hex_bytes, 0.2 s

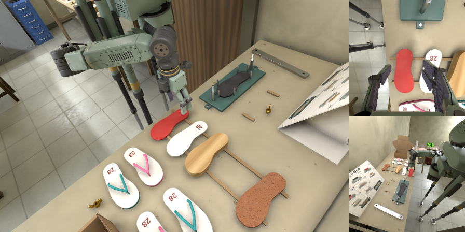R -78 542 522, 1 100 0, 67 -1 -75, 75. Base. Camera 632, -13 76 64, 99 17 0

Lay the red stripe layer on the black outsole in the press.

6E77958358008008005F5800800800
